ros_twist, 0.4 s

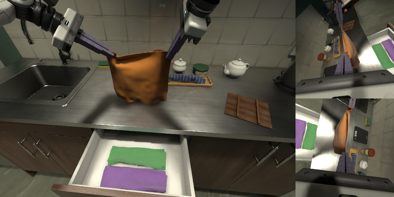R 627 -32 1173, 41 29 -87, 91 0 42, 2. L 628 190 1169, 29 -74 -61, -91 0 -42, 2. Base. Head 5 40. Camera 155 7 1360, 76 7 -64, 9 -100 0

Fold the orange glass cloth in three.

right_twist: {linear: {x: -0.069, y: -0.001, z: -0.054}, angular: {x: -0.02, y: 0.17, z: 0.00}}
right_gripper: {position: 0.004}
left_twist: {linear: {x: -0.069, y: 0.003, z: -0.056}, angular: {x: 0.00, y: 0.18, z: 0.00}}
left_gripper: {position: 0.004}
cmd_vel: {linear: {x: 0.000, y: 0.000}, angular: {z: 0.000}}
head: {pan: 0.00, tilt: 0.00}
